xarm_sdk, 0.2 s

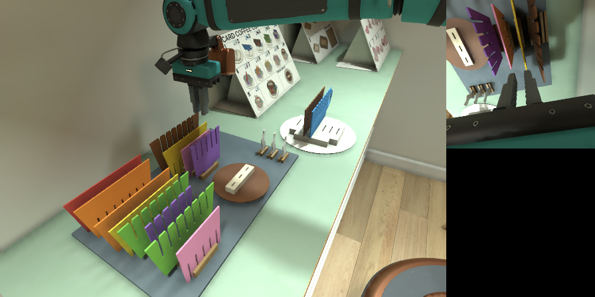R 781 -134 158, -1 -1 -100, 97 -23 -1, 14. Camera 502 420 462, 31 -76 -57, -94 -34 -5
arm.set_servo_cartesian([780.6, -134.0, 158.3, -179.7, 0.4, 76.6])
arm.set_gripper_position(109)

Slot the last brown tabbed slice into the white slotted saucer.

arm.set_servo_cartesian([827.7, -95.5, 156.3, -179.6, -0.1, 76.1])
